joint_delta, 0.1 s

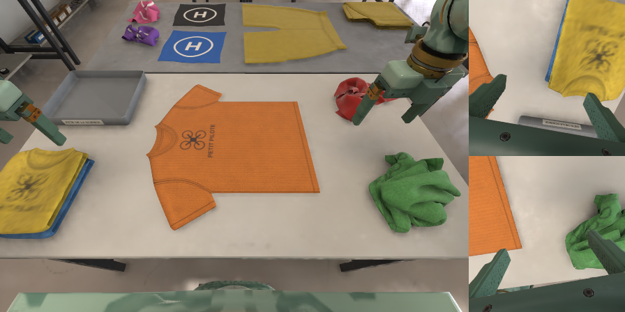R joints 89 61 -71 107 133 -126 86, 472 -325 193, 0 0 -100, 6 -100 0, 104. L joints 103 80 -87 113 132 -117 70, 416 410 194, 0 0 -100, 5 100 0, 104. Torso joints 289. Base. Head 0 56. Camera 156 0 512, 56 0 -83, 0 -100 0

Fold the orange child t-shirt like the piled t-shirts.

R500462504465496489453496 L493446506463496501462496 E500500
